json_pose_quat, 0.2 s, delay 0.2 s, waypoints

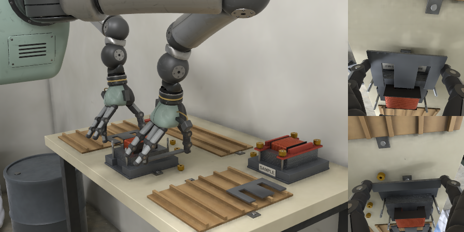R 360 -150 68, -1 18 -98, -100 -1 0, 113, tips 0 -67 146, 23 101 130, 0 64 148, -23 103 129. L 358 85 65, -1 -16 -99, 100 2 -1, 113, tips 0 66 146, 23 -103 128, 0 -64 148, -23 -103 129. Base. Camera -221 -1081 470, 53 81 -27, 83 -55 -3
{"right": {"position": [0.360, -0.150, 0.068], "rotation": [0.063, -0.708, 0.701, 0.066], "gripper": 0.113, "thumb": [0.000, -0.067, 0.146], "index": [0.023, 0.101, 0.130], "middle": [0.000, 0.064, 0.148], "ring": [-0.023, 0.103, 0.129]}, "left": {"position": [0.358, 0.085, 0.065], "rotation": [0.052, 0.699, 0.711, -0.059], "gripper": 0.113, "thumb": [0.000, 0.066, 0.146], "index": [0.023, -0.103, 0.128], "middle": [0.000, -0.064, 0.148], "ring": [-0.023, -0.103, 0.129]}, "base": [0.000, 0.000, 0.000]}

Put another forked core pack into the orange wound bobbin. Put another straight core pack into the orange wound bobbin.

{"right": {"position": [0.360, -0.145, 0.067], "rotation": [0.061, -0.708, 0.701, 0.064], "gripper": 0.098, "thumb": [0.000, -0.025, 0.147], "index": [0.023, 0.103, 0.129], "middle": [0.000, 0.003, 0.141]}, "left": {"position": [0.358, 0.083, 0.064], "rotation": [0.048, 0.699, 0.711, -0.054], "gripper": 0.098, "thumb": [0.000, 0.025, 0.146], "middle": [0.000, -0.003, 0.141]}}
